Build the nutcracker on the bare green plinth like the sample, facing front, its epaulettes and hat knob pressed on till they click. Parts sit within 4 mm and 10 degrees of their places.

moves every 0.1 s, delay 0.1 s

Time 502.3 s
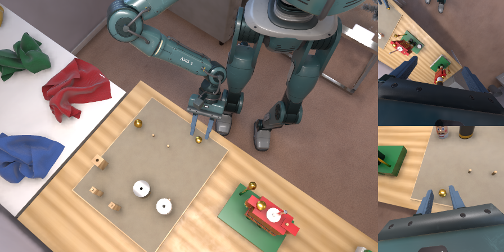C570 R510740328481572433404502529039e461654377 L623616281501600500599500490110e663577343

hold
hold
hold
hold
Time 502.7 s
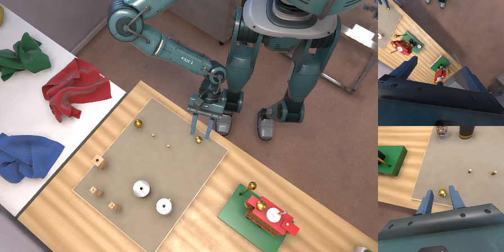C570 R510740329481572433404502529039e461654377 L623616282500600500599500490110e663577343

R499506496
R498512491
R499514493
R500514497
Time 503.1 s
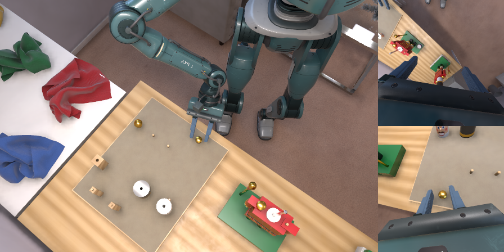C570 R510743326481572433404502529039e462655376 L623616282500600500599500490110e663577343

R500511500
R500508500
R500505500
hold
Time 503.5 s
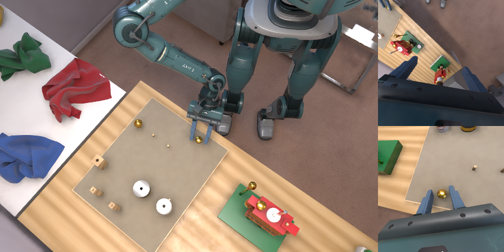C570 R510747326481572433404502529039e464658375 L623616282500600500599500490110e663577343

hold
R500500500500499500473
hold
hold
